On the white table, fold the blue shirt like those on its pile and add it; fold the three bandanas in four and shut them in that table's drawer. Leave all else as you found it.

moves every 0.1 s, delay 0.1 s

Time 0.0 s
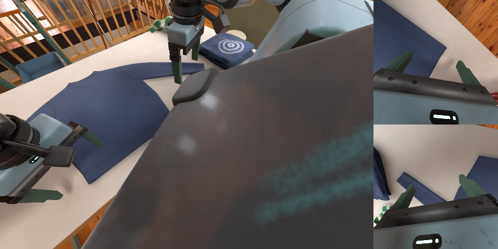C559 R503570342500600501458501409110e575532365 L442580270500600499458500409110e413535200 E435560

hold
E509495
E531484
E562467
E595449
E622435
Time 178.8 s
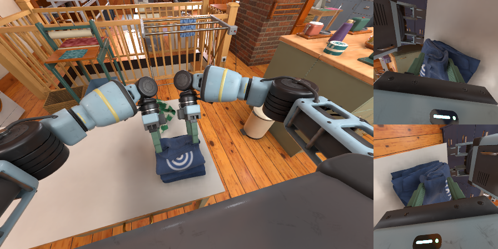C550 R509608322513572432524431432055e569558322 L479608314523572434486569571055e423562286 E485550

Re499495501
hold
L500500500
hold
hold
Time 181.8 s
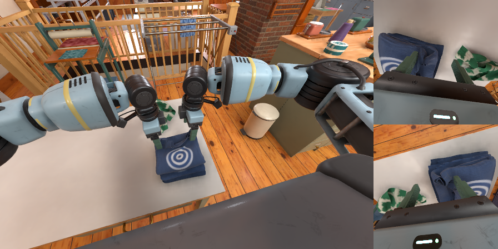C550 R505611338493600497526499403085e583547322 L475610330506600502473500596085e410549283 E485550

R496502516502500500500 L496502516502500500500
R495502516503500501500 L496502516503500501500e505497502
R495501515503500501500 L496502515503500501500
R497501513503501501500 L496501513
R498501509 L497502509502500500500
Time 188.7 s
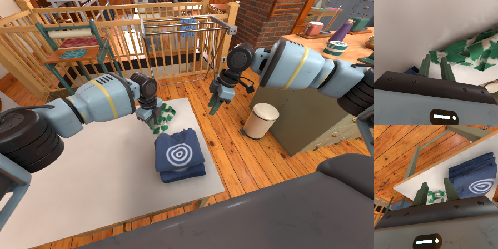C550 R528599354473596499500499400040e607546313 L466622353500600500550500586025e425556288 E485550

hold
L500501500
L500509500
L501519499
L501521499
L501518500
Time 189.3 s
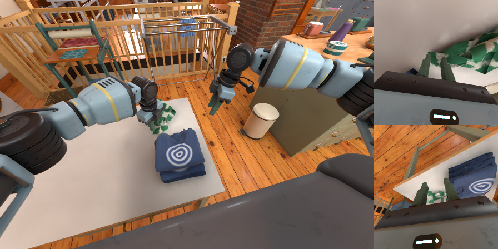C550 R528599354474596498499498400040e607546313 L466627352500600500550500587025e426559288 E485550

L500514500
L500511499
L499509499
L499507499
L500505499
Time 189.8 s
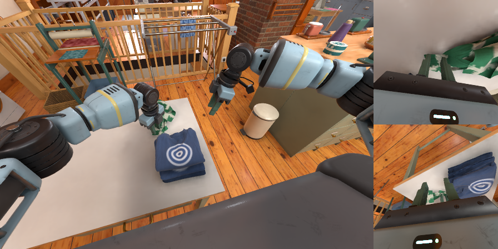C550 R528599354474596498499498400040e607546313 L466631353500600502550499587025e426561288 E485550

L500504499
hold
L500503499
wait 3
L500503499499500500490
L500503499499500500490
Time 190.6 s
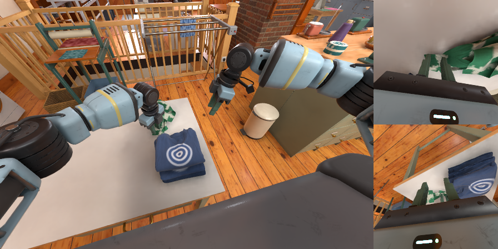C550 R528599354474596498499498400040e607546313 L466630353500600501550499587025e426561288 E485550

L499503500499500500490
L499503499499500501492
L499503499499500501493
L499503499499500500495
hold
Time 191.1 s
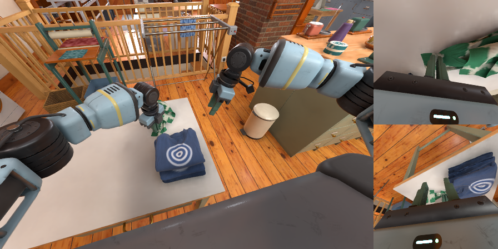C550 R528599354474596498499498400040e607546313 L466630353500600501550500587006e427561288 E485550

hold
hold
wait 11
L499494499500496501524
L498488497499492501500
L498487497499489500500
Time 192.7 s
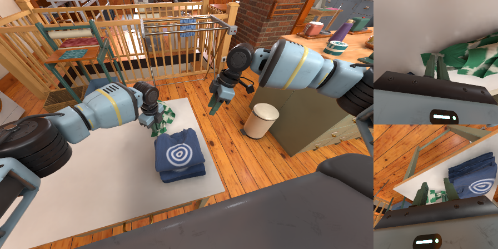C550 R528599354474596498499498400040e607546313 L466629352500600500547500588015e426560287 E485550

L499490497500486500500
L498493498500484501500
L498497498500483501500
L498500498500484500500
L498501498500484500500
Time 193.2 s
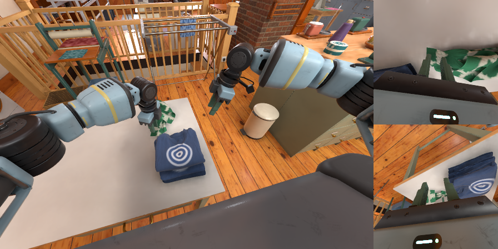C550 R528599354474596498499498400040e607546313 L465625351499600499517501598024e423559287 E485550

L499500498500484500500
L499500498500484500500e497498499
L498500498500484500500
L498500499500484500500
L499501499500484500500
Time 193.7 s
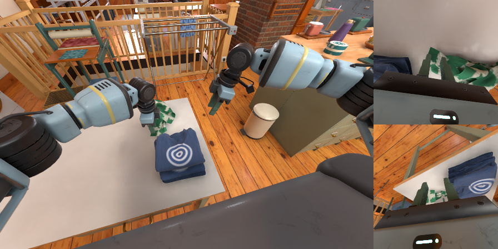C550 R528599354474596498499498400040e607546313 L464625350500600499486501599024e422558287 E485550

L499501499501484500500
L499500498501484500500
L499500498500484500500
L499500499500484500500
L499500499500484501500e500497501
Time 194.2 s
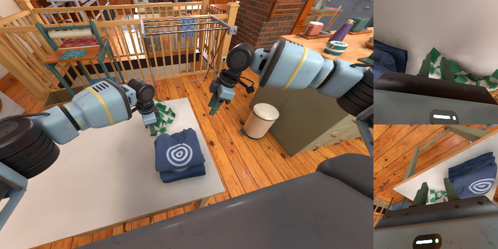C550 R528599354474596498499498400040e607546313 L463625349500600500457500590024e420559286 E485550

L500500499500484501500
L500500500500484500500
L499500499500484500500
L499500499500484500500
L500500500500484500500
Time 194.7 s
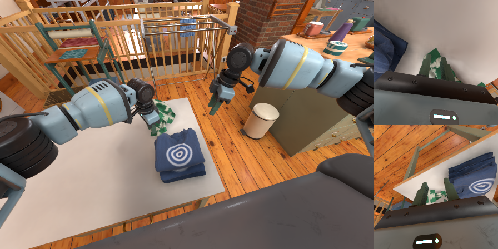C550 R528599354474596498499498400040e607546313 L463625349500600499431501573024e420559286 E485550

L500500500500484500500
L500500500500487500500
L499501500500491500500
hold
L500500500
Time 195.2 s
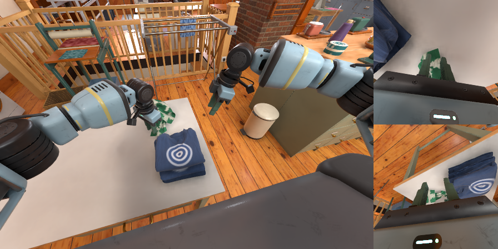C550 R528599354474596498499498400040e607546313 L463625349500600499418501557024e420560286 E485550

hold
hold
L501502499501505500497
L502505499501510500500
L502506498500511500500
L502505499500510500500
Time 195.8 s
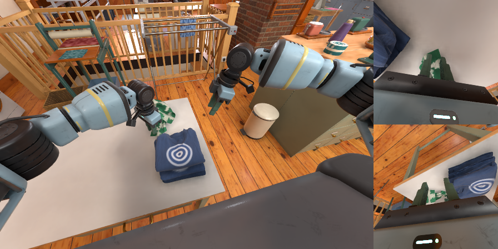C550 R528599354474596498499498400040e607546313 L463627348500600500425500566021e420560286 E485550

L501503500501507500500
Le500497501
hold
hold
L500502499
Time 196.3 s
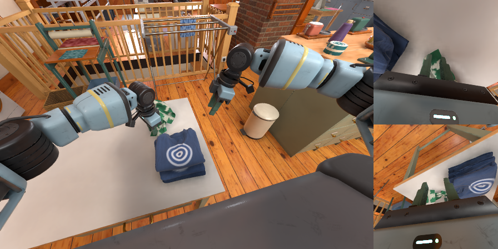C550 R528599354474596498499498400040e607546313 L464627349500600501429500571021e419560286 E485550

L500506499
L500510500
L500510500
L500509500
L500508500
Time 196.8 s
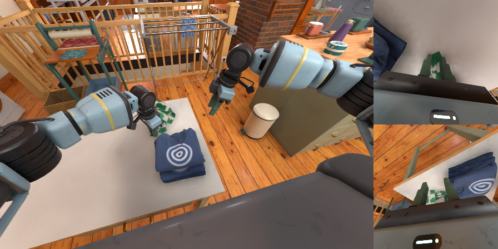C550 R528599354474596498499498400040e607546313 L464631349500600501429500571021e420562286 E485550

hold
L500507500
L500505499
L499504499499500501500
hold
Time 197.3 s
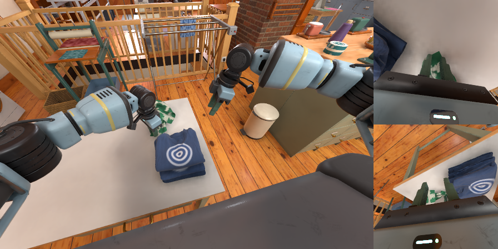C550 R528599354474596498499498400040e607546313 L464631349500600501429500571021e420562286 E485550

hold
L500503500
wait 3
L500504499500500500490
L500504499500500500490
L500503500500500500490
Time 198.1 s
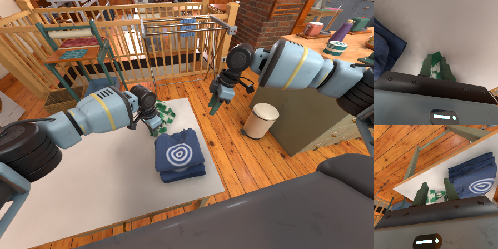C550 R528599354474596498499498400040e607546313 L464631349500600501429500571021e420562286 E485550

hold
hold
L499504499499500501494
L499504499499500501494
hold
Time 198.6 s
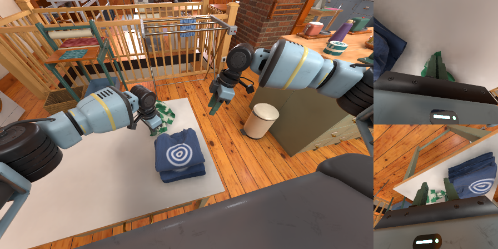C550 R528599354474596498499498400040e607546313 L464631349500600500429500571003e420562286 E485550

L499504500500500500500
hold
L499503499
hold
L499504500
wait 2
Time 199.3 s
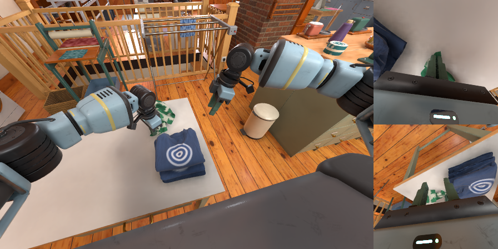C550 R528599354474596498499498400040e607546313 L464631349500600501429500571003e420562286 E485550

hold
hold
hold
L499503499
hold
L499504500
hold
hold
hold
hold
hold
L499503499
hold
L499504500
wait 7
L499503499
hold
L499504500
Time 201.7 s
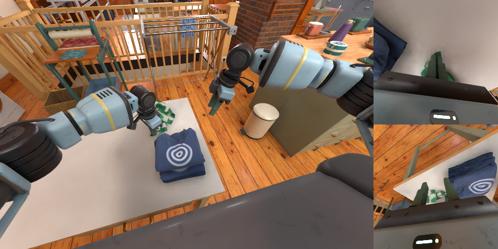C550 R528599354474596498499498400040e607546313 L464631348500600501429500571003e420562286 E485550

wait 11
L499503500
hold
hold
L499504499
hold
hold
hold
hold
hold
hold
L499499500
L498496500
L497492500
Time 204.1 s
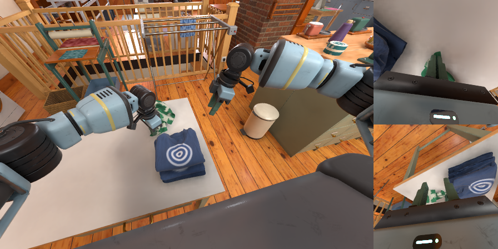C550 R528599354474596498499498400040e607546313 L463630348500600501429500571003e420562285 E485550

L496488500
L496485500
L497485501
L497485501
L497486500
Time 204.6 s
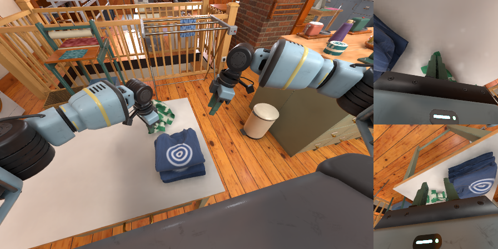C550 R528599354474596498499498400040e607546313 L462623349500600501429500571003e417558285 E485550

L498489500
L498492500
L499496500
hold
hold
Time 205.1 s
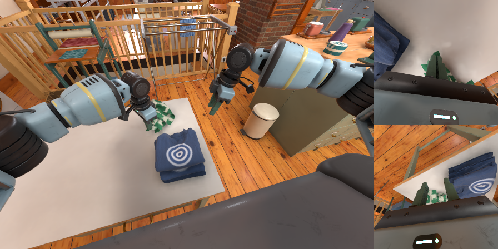C550 R528599354474596498499498400040e607546313 L461619349500600501429500571003e416556285 E485550

R501499499 L498492502501500499500
R503498498 L496482505503500499500
R505497496 L493472507504500498500
R506497493 L492466507505500497500e486482495
R506497492 L491463506506499496500e483480494
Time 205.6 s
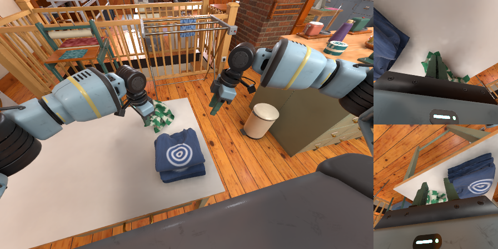C550 R529598353474596498499498400040e609546311 L458610351503600505429498571003e412551284 E485550

R505497492 L491462505506499496500
R505498490 L490463502506500496500
R505497489 L490463500506500496500
R504497488501500504500 L489464497507499496500
R503497487501501507500 L488463495509498495500
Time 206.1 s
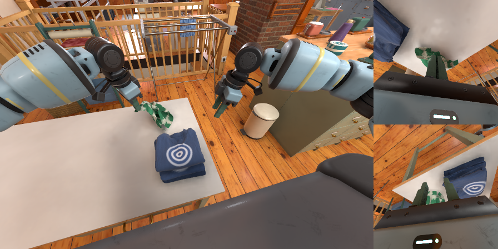C550 R532596348473596499499498400040e615546308 L453589352510598517428495569003e402543279 E485550

R504497485501501508500 L486463492509498494500e472487480
R504497484501501509500 L485465489509498494500e472487478
R505497483501502509500 L486465487509498495500
R505498483501502509500 L487465486509498495500
R505497483501501509500 L491465487509498494500
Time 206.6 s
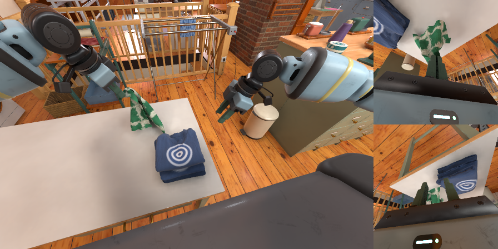C550 R535595339458591502497501400040e626548299 L445569347518592535425490565003e387538268 E485550

R504498483501501509500 L494466487509498494500
R504497484501502509500 L499467486507498494500
R504497485500502509500 L503467486506498494500
R503497485500501508500 L506468484506498493500e490490486
R503498484500501508500 L507469482506498493500
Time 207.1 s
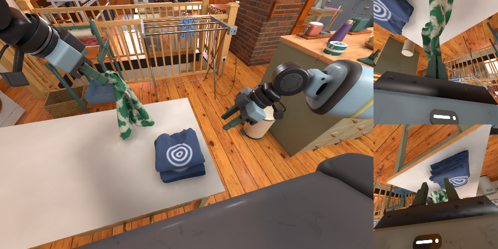C550 R537594330443582505494501400040e635549287 L444550339527583549421490561003e380534259 E485550

R502498484500502508500 L508469480506498493500
R501497485500502508500 L511469478506498493500
R501498485500501508500 L513470477505498493500
R501498485500501508500 L515472477505498493500
R500498487499501507500 L514477481504499494500
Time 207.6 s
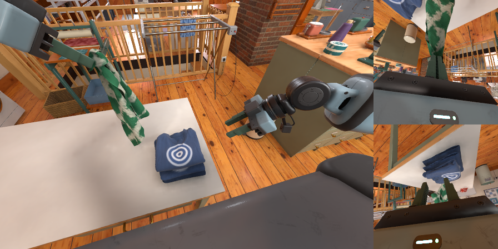C550 R538592322432573507491501400040e642548276 L450533327535573559418495556003e376529253 E485550

R500498491500501505500 L511484486503499496500
L506492493
hold
L500500500500500499500
hold
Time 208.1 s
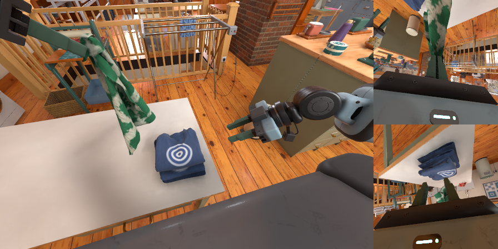C550 R538592318427568508490500401040e643548273 L454527321538569562417496555003e376528252 E485550

hold
hold
R500500500
B500501500
B500504500
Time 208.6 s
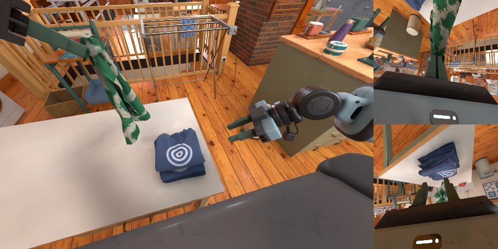C550 R538592318427568507490500401040e643548274 L454527321539568562417497555003e376528252 E485550

B500507500
B500510500
B500513500
B500515500
B500518500
